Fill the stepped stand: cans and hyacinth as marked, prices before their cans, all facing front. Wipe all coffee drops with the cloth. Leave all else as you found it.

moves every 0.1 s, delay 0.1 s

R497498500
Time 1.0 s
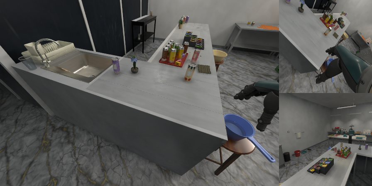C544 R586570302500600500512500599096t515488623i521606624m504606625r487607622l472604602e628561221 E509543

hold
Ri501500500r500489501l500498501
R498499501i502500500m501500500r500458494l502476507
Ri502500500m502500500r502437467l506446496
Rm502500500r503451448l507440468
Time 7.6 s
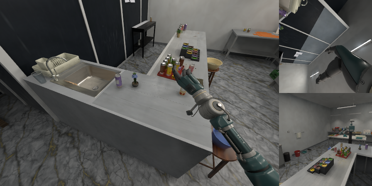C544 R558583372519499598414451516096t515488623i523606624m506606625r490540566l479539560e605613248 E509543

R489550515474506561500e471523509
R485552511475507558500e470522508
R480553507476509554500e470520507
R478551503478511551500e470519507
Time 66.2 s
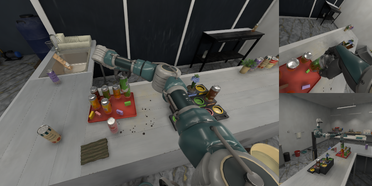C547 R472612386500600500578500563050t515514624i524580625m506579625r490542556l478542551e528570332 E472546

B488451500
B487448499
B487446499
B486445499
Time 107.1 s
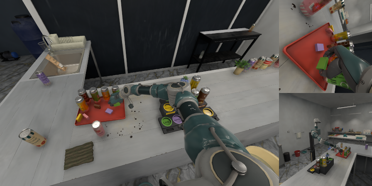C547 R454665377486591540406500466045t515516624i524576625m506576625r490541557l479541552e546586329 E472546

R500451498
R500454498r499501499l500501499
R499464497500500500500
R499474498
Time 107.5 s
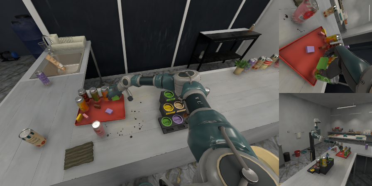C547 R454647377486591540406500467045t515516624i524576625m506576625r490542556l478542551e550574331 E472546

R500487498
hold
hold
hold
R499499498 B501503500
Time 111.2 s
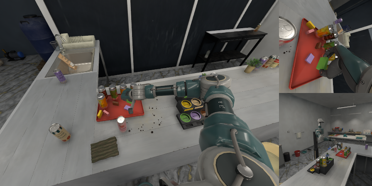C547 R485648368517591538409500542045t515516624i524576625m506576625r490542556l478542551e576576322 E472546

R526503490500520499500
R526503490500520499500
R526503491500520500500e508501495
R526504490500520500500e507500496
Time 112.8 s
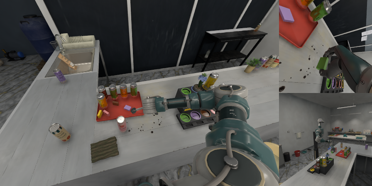C547 R531655354542591500502499600045t515516624i524576625m506576625r490542556l478542551e587579314 E472546

R527503491504520500500
R527503490505519500500
R527503490505519500500
R526503490505519501500
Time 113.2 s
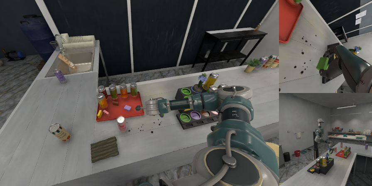C547 R542657350540591494529493595045t515516624i524576625m506576625r490542556l478542551e590579312 E472546

R526503491505520502500
R527503490505520502500
R527503490505519502500
R527503490505519502500
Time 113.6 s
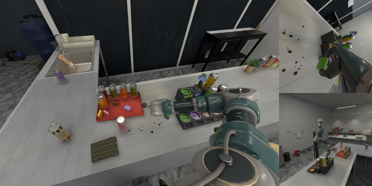C547 R553658347536593490555488583045t515516624i524576625m506576625r490542556l478542551e594578309 E472546

R527503491505519503500
R527503490505519503500
R527502490505519503500
R527502490505519504500
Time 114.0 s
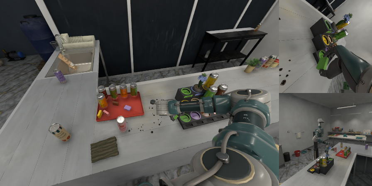C547 R563660344529595488573486567045t515516624i524576625m506576625r490542556l478542551e597576306 E472546

R527502490505519504500
R528503490505519504500
R527503490505518505500i499492499m500492497r500501499
R528503489505518505500
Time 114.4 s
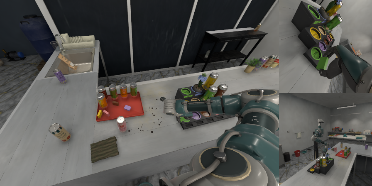C547 R574661341520597488589487544045t515516624i524576625m506576625r490542556l478542551e602572302 E472546

R528504489505517505500
R523508491503511503500
R516510493
R507508496
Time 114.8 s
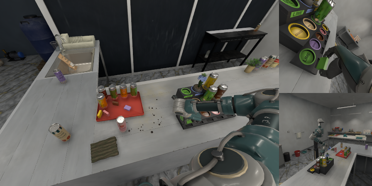C547 R584664338511599490597491522045t515515624i523575625m507575624r490543556l478542551e606567298 E472546

hold
hold
hold
R500499499
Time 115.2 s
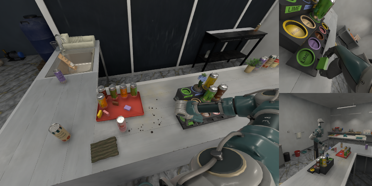C547 R587666337511599490597491522045t515515624i523575625m507575624r490543556l478542551e606567297 E472546

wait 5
R499499499
hold
hold
R501506498501500501500
R503512497502500502500
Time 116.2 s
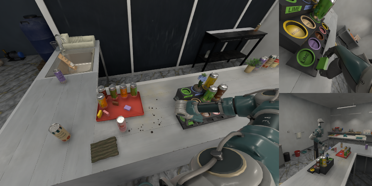C547 R587667337511599490597491522045t515515624i523575625m507575624r490543556l478542551e606567297 E472546

R503512497
R501507498
R497503499
R496501498500499502500
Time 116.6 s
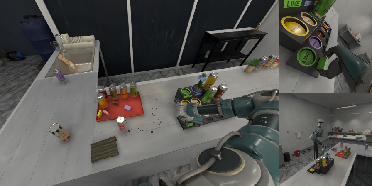C547 R587671337510599491597492522045t515515624i523575625m507575624r490543556l478542551e605569298 E472546

R498500499498498505500
R501500499496497507500
R500500499493498505500
R500500499489499501500
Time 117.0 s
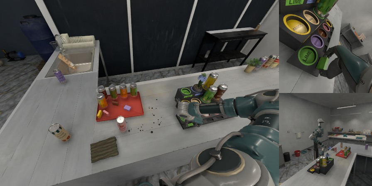C547 R587671337503599486597500525045t515516624i523576625m507576624r490543556l478542551e606567297 E472546

R499501502486500497500
R499502504485500496500
R498502504486500496500
R498502503487500497500e487511514
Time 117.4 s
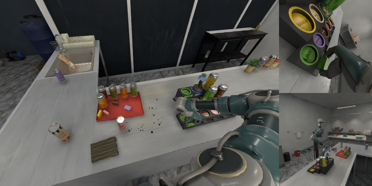C547 R587672338508594467597501525045t515515624i523576625m507576624r490543556l478542551e603572300 E472546

R499502502492500498500
R499502502
R500502500
R500501499
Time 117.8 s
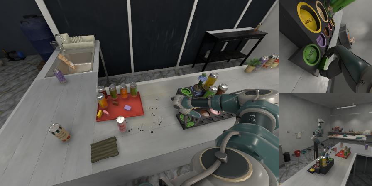C547 R587673339510591460597501525045t515515624i523575625m507576624r490543556l478542551e600574303 E472546

hold
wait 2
Rt501507499i500496499m500496499
Rt499500500i500499500m500499500
Rt500499500i500501500m500501500
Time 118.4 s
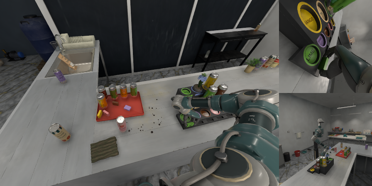C547 R587673339510591461597500525046t515514624i524576625m507576624r490543556l478542551e600574303 E472546

Rt500499500i500502500m500502500
Rt500499500i500503500m500503500
Rt500498500i500503500m500503500
Ri500503500r500500501
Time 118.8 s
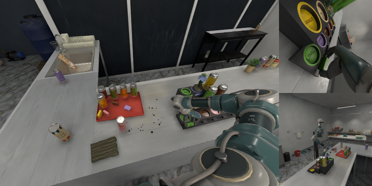C547 R587673339510591461597500525052t515512624i524579625m507580624r490543556l478542551e600574303 E472546

Rt500499500r500499502l500500503
R499493499t500498500i500504500m500504500r500498506l501498505
R499481499m500504501r500499504l501497506
R499466499501498500500t500496500i500505500m500505501r500499506l500499503
R500454498502494500500t500494500i500506500m500506500r500499505l500500502
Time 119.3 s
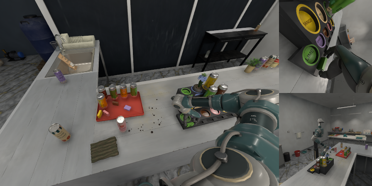C547 R587668339510591461597500525058t515510624i524583625m507584625r490541561l478540556e602571301 E472546

R497448499503491500500i500505500r500499503l500500502
R491445501503489501500r500500502
R480451506503488501500
R467461513503487502500l501500501
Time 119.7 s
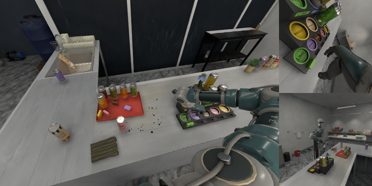C547 R586650340513593465593500536069t515505624i524589625m507589625r490540565l478540558e607563296 E472546

R455475518503487502500
R449487521504487502500l501499501
R447495522504488502500
R447499522503488502500
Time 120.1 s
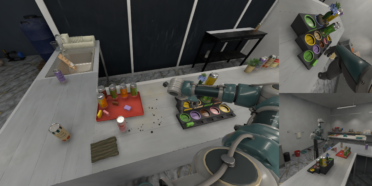C547 R570638347516595473585500552069t514504624i524589625m507589625r490540566l479539559e604565300 E472546

R447499521503488502500
R447499521503487503500e472515525
R447498521504487503500e471512524
R448498522504487503500
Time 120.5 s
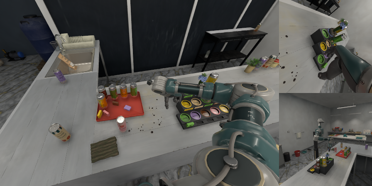C547 R548638356517596480575500566069t514504624i524589625m507589625r490540566l479539560e593573311 E472546

R448499521503488503500
R449499521503488503500
R448499521503487503500
R448498521503487504500
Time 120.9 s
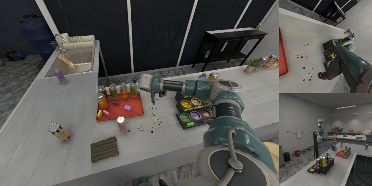C547 R527637365517598487562500578069t515504624i524589625m507589625r490540566l479539560e580578320 E472546

R448498521503487504500e466505515
R449498521503488504500e466502514
R449498521502487504500
R448498522502487504500
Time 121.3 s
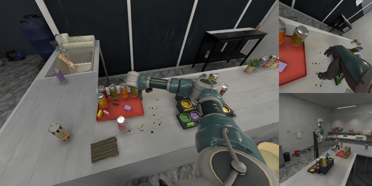C547 R506637374513599493547500588069t515504624i524589625m507589625r490540566l479539560e566581326 E472546

R448499522502487504500
R448499521502488504500
R449498521502488504500
R449498522502487504500e461498505
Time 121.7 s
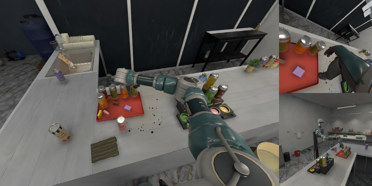C547 R482637385509600497528501596069t515504624i524589625m507589625r490540566l479539560e546582330 E472546

R449498522502487505500e460496504
R449498522502488505500
R452499521501488504500
R455498519501489504500
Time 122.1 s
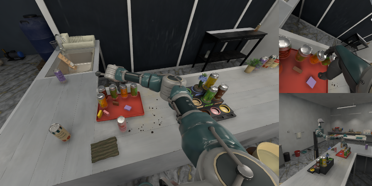C547 R463636393504600499513500599069t515504624i524589625m507589625r490540566l479539560e534581330 E472546

R464501515501492503500
R475506509
R487508504
hold
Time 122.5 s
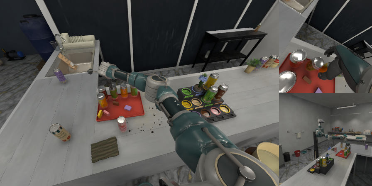C547 R447638400501600500501500600069t515504624i524589625m507589625r490540566l479539560e516581328 E472546

R500501499
hold
hold
R499507499
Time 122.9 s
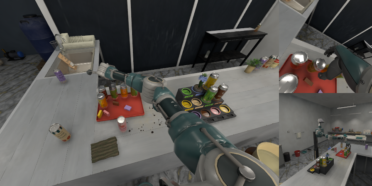C547 R447639400500600500501500600069t515504624i524589625m507589625r490540566l479539560e516581328 E472546

R499516501
R500525500
R500527499t500503500i500497500m500497500
R500523498t500509500i500491500m500491500
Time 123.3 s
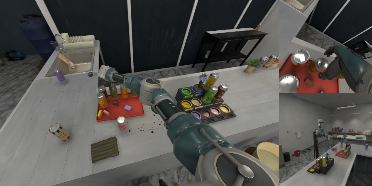C547 R446644401500600500502500600069t515504624i524589625m507589625r490540566l479539560e513583326 E472546

R500516499t500512500i500488500m500488500
R500509498t500512500i500488500m500488500
R500504498t501501500i500501500m499501500
Rt501510500i499499500m499500500r500500498l500501498
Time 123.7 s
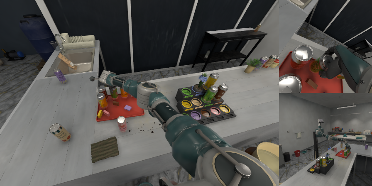C547 R446652401500600500501500600052t514511624i524579626m507578625r490540566l479539560e510586324 E472546

Rt502519498i499494500m500496499r500500497l500500497
Rt501521497i499491499m500493498r500500497l501500497
Rt501523496i499487498m500489498r500500497l501500497
R500499498i499486498r500500497
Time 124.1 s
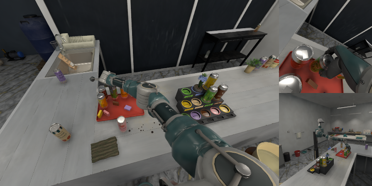C547 R446652401500600500501500600051t515514624i524580626m506579625r490540562l479539557e510587324 E472546

R500488498i499487498r500500497l500500498
R500473498t502523496r500500497l500500498e509487507
R500455499500497500500e515479510
R500443497500493500500r500501498l500501498e516476512
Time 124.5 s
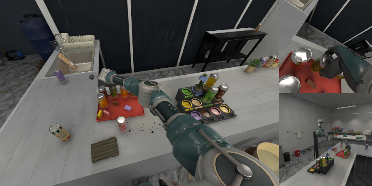C547 R446644401500600500500500600051t514513624i524579625m506579625r490540559l479539553e515582326 E472546

R500438497500491500500e516475510
R500438498500490500500e514474508
R502439498500490500500r500501499l500501499
R507441498500490500500
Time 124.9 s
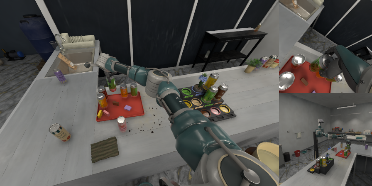C547 R447619401500600500487500599051t514513624i524580625m506579625r490541557l478541552e522572331 E472546

R521450497500490500500
R537461497500490500500r499501499l500501499
R551478497500490500500
R557493496500490500500e557501498
